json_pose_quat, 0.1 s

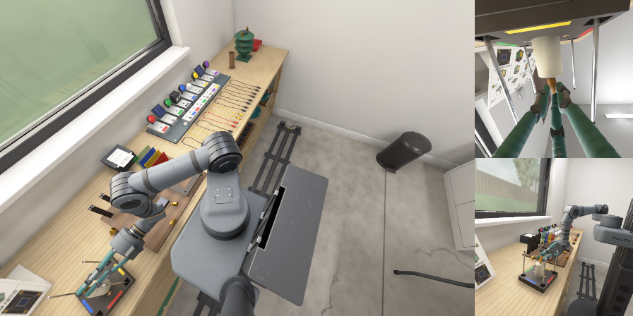R 394 383 128, 15 99 0, -81 13 -57, 17. Base. Camera -31 107 840, 23 -48 -85, -90 -43 0
{"arm": {"position": [0.394, 0.383, 0.128], "rotation": [0.651, -0.600, 0.373, 0.278], "gripper": 0.017}, "base": [0.000, 0.000, 0.000]}

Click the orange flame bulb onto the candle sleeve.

{"arm": {"position": [0.394, 0.383, 0.125], "rotation": [0.652, -0.600, 0.372, 0.278], "gripper": 0.000}}
